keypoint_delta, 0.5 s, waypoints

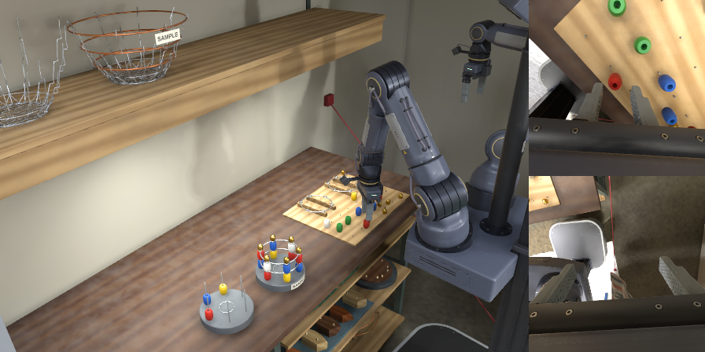R 723 615 1658, 0 100 0, 73 0 69, 110. L 312 927 1381, 0 100 0, -12 0 99, 36. Base. Camera 993, -2 48 87, 100 4 0

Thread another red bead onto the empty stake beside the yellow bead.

R500500500500500500500500500 L500535497 B500500500
